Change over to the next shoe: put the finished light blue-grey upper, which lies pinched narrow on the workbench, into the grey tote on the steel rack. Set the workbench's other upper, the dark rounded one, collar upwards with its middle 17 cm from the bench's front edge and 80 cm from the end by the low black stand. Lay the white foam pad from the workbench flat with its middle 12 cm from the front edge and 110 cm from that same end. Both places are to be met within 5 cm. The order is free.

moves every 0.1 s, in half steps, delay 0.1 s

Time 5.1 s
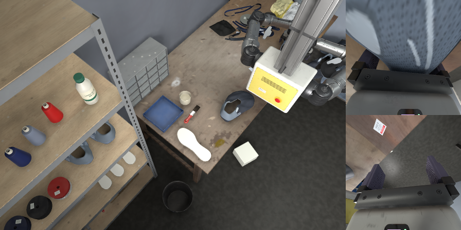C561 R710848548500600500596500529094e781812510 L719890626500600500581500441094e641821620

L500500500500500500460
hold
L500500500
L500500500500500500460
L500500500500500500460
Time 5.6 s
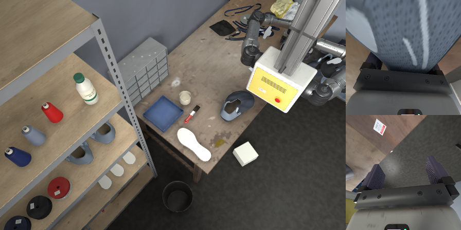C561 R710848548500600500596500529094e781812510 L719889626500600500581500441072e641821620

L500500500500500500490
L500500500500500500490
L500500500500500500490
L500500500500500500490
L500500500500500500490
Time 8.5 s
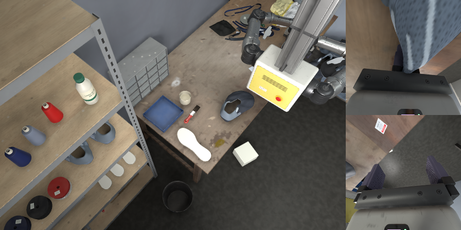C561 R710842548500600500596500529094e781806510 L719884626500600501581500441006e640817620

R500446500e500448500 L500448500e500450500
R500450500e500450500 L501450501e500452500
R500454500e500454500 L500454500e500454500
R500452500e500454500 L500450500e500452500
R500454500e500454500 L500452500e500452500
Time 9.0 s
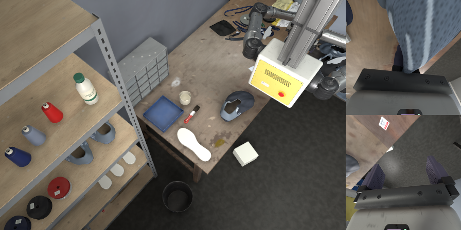C561 R710829548500600500596500529094e781793510 L719870626500600500581500441006e640804620

R500456500e500454500 L500454500e500452500
R500454500e500452500 L500454500e500454500
R500452500e500452500 L500452500e500454500
R500452500e500452500 L500454500e500454500
R500454500e500454500 L500454500e500452500
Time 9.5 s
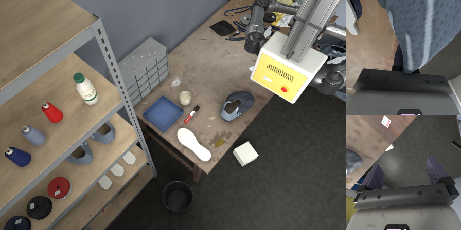C561 R710816548500600500596500529094e781781510 L719857626500600500581500441006e640791620

R500454500e500454500 L500454500e500452500
R500456500e500456500 L500454500e501454499
R500462500e500458500 L500462500e503458500
R500474500e500468500 L500474500e503466497
R500486500 L500486500
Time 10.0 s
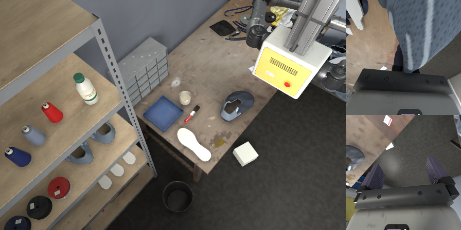C561 R710805548500600500596500529094e781769510 L719846626500600500581500441006e640779620

R500496500
hold
hold
hold
hold
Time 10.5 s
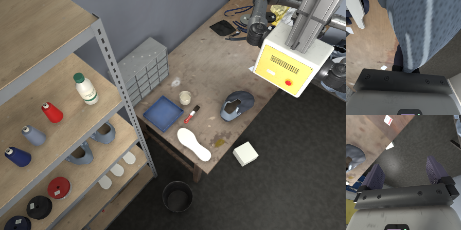C561 R710803548500600500596500529094e781767510 L719844626500600500581500441006e640777620

hold
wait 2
B499500504
B498500511
B496500520
B495500529
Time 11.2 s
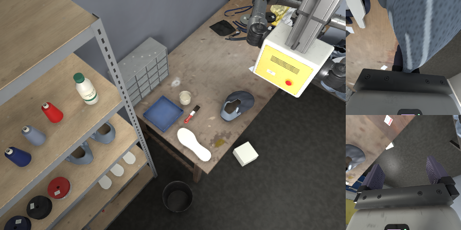C561 R709803548500600500595500530094e781767511 L717844627500600500581500442006e639777619

B493500538
B491501545
B490501553
B488501560
B487502566
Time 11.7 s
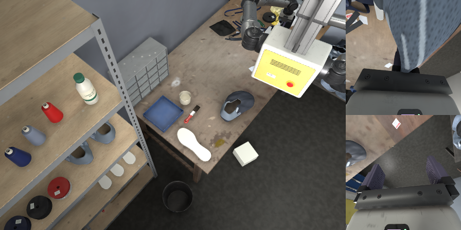C561 R696803553500600500590500543094e773767526 L694844631500600501589500454006e617777613

B486504571
B485504576
B484505580
B483507583
B483508585
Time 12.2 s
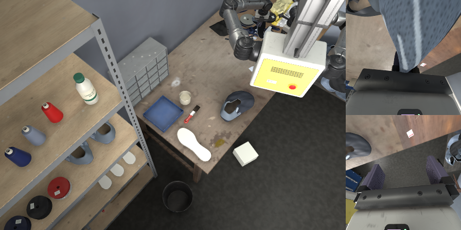C561 R671803556500600500576500565094e752767550 L648844631500600501598500479006e579777593

B483509587
B485510586
B485510585
B486511583
B488512581
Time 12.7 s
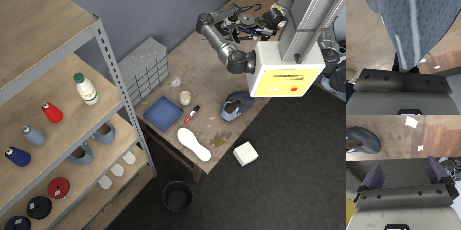C561 R639803552500600500552500585094e718767571 L594844617500600501600500510006e539777559

B489512577
B490511572
B492510567
B494510561
B495509555
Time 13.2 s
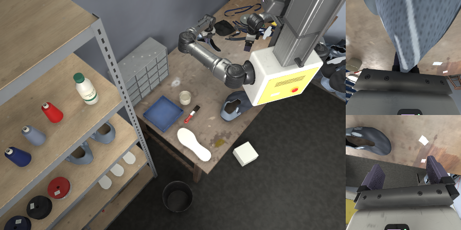C561 R611803542500600500527500596094e681767582 L550844592500600500593500536006e513777522

B495508547
B496506539
B498505531
B499504522
B499502513
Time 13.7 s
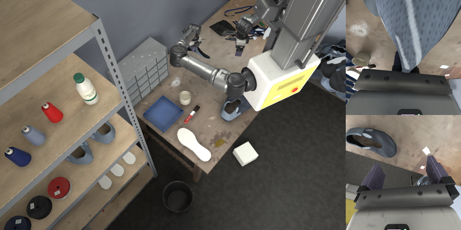C561 R595803534500600500511500599094e658767585 L527844573500600500586500551006e502777498

hold
hold
hold
hold
hold
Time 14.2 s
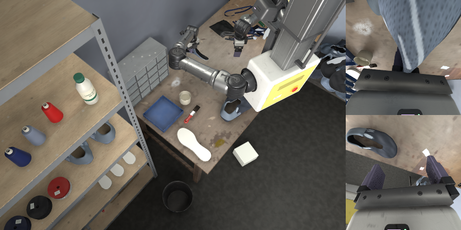C561 R593803533500600500509500600094e655767585 L524844571500600500585500553006e501777495

hold
hold
hold
hold
hold
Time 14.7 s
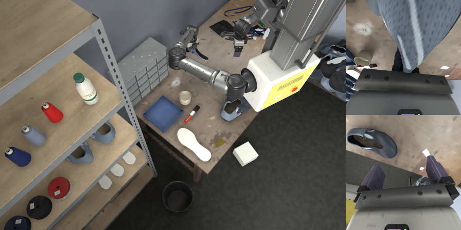C561 R593803533500600500509500600094e655767585 L524844571500600500585500553006e501777495

hold
hold
hold
hold
R500518483499492502467
R498536465499484504500
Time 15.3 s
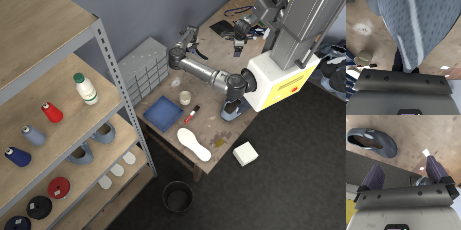C561 R593803533500600500509500600094e655767585 L524844571500600500585500553006e501777495

R495558443499476504500
R493570431498470506500
R494578423497466508500
R495578421497466508500
R495578421497466508500
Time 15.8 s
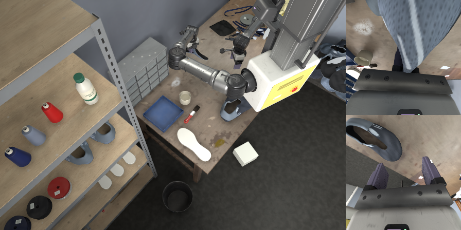C561 R592820516495600498484501599072e646778582 L524844571500600500585500553006e501777495

R495578421497466508500
R495578421495468507500
R497580422498468506500
R495582426498468506500
R494584430497470508500
